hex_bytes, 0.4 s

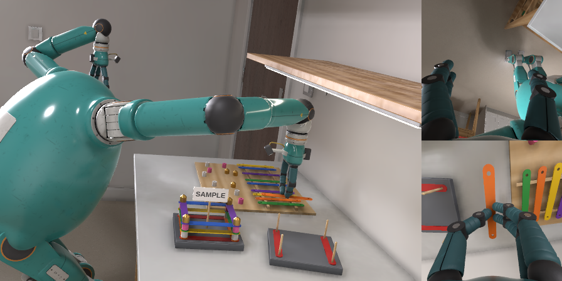R 269 442 1227, -1 100 1, 0 -1 100, 1, tips 0 -9 145, 12 9 146, -12 9 146. L -416 301 1816, 0 100 -1, 57 -1 -82, 126, tips 0 75 145, 12 -74 147, -12 -74 147. Base. Camera 537, 3 25 97, 99 -11 0

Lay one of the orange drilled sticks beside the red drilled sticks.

7A935C79B7FD7FC881FF5800800800800800800800800800800800800800800800000800800800800800800800800800800800800
